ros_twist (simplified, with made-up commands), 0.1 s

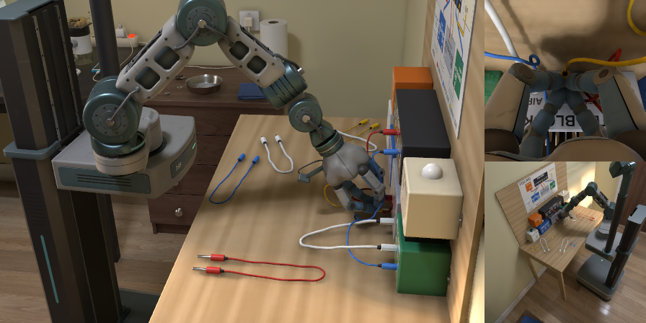R 636 -34 831, 59 5 -81, 51 75 42, 5, tips 0 -15 154, 13 0 154, 0 10 153, -9 0 152. Base. Camera 676 -1212 1551, -24 85 -47, 97 25 -5

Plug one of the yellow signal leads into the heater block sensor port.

twist: {linear: {x: 0.011, y: 0.001, z: -0.001}, angular: {x: 0.00, y: 0.00, z: 0.00}}
gripper: {position: 0.000}
thumb: {thumb_x: 0.000, thumb_y: 0.000, thumb_z: 0.000}
index: {index_x: 0.000, index_y: 0.000, index_z: 0.000}
middle: {middle_x: 0.000, middle_y: 0.000, middle_z: 0.000}
ring: {ring_x: 0.000, ring_y: 0.000, ring_z: 0.000}
cmd_vel: {linear: {x: 0.000, y: 0.000}, angular: {z: 0.00}}
